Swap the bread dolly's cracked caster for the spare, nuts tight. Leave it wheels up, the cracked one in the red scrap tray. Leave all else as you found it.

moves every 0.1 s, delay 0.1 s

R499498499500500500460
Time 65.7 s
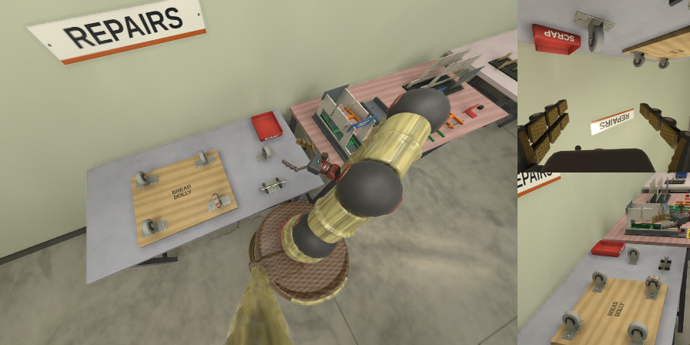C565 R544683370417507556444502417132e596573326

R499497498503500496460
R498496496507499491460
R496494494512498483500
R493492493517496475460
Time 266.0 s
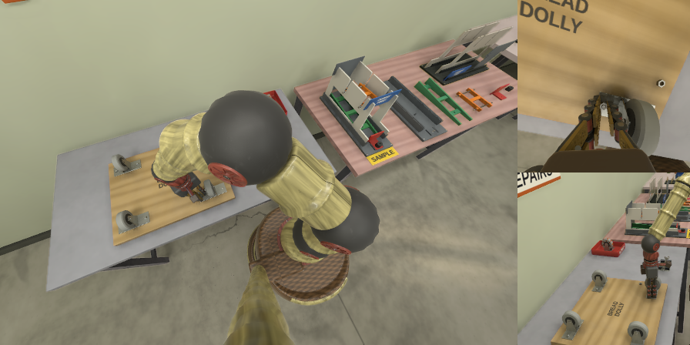C565 R441686313508600503581492558012e503540284

R501498499505561502500
R501498499505561502500
R501498499505561502500
R501498499506562502500
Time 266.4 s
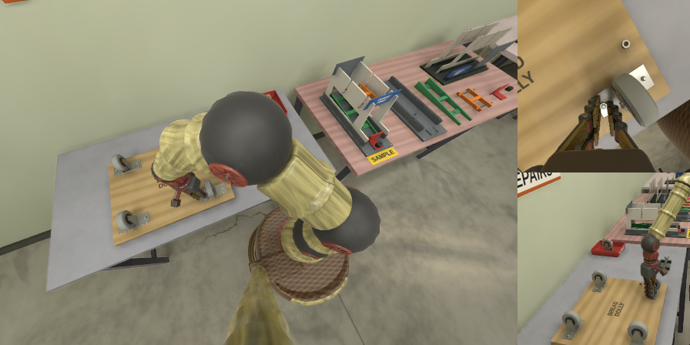C565 R441686313508600502596493474012e504540284

R501498500506561502500
R501498500505556502500
R501498500504547501510
R501498500503529501509
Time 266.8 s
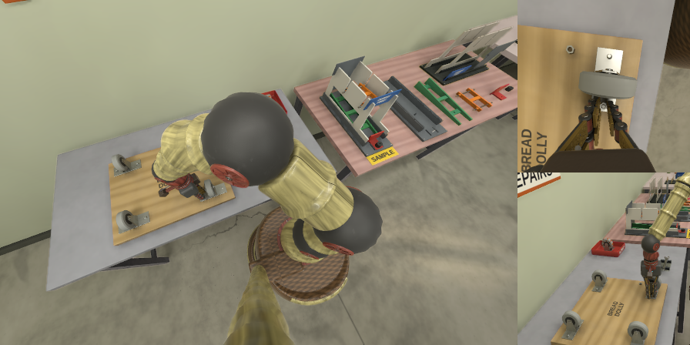C565 R441686313507600502545499411012e504540284

hold
hold
hold
hold
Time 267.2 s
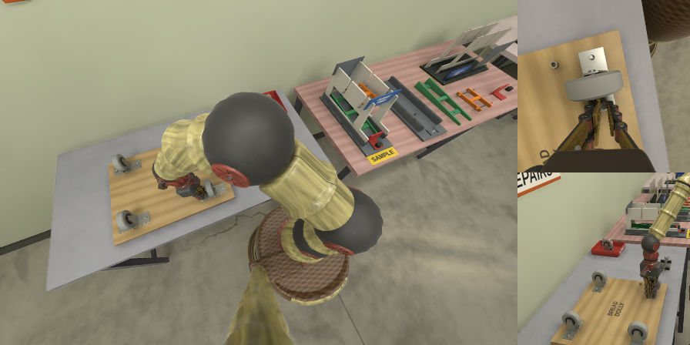C565 R441686313507600502521501402013e504540284

R501498500501500499500
hold
R501497500501499500500
R501494500500495500500
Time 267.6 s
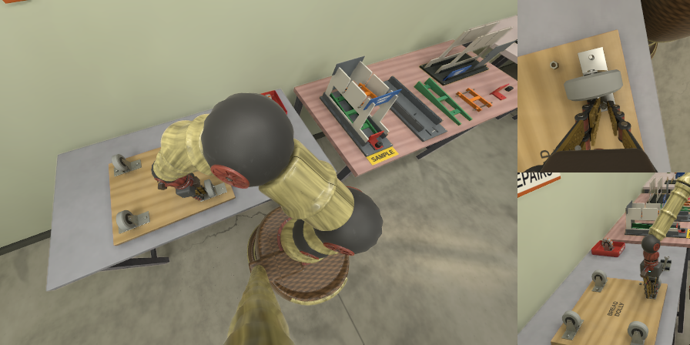C565 R441686313507600503520501402020e504541284

R501490500500487499500
R501489501499468498500
R500489501498449498500
R499489501497440499500
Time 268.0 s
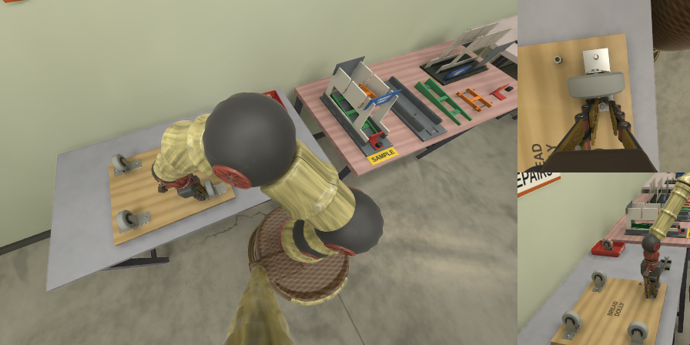C565 R442685313508600503540499408021e505540283

R498490501496438499500
R498490501496438499500
R498491500497438499500
R501496498497438498500
